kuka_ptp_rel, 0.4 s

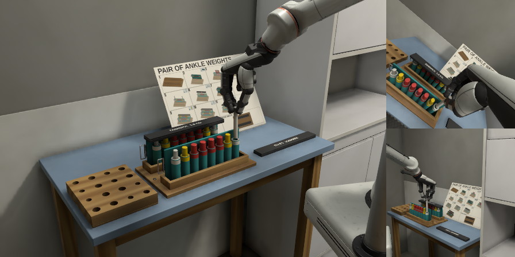R joints -35 -13 131 -16 28 5, 452 285 997, 3 2 -100, 87 49 4, 0, tips 22 56 176, 34 76 177, 8 79 177, -14 61 80, -31 59 72. Torso joints 463. Base. Camera -548 593 1357, 91 -16 -38, -18 -98 -1

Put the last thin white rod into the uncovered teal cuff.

PTP_REL {A1 0.17, A2 1.67, A3 3.52, A4 -0.37, A5 -7.07, A6 4.18}
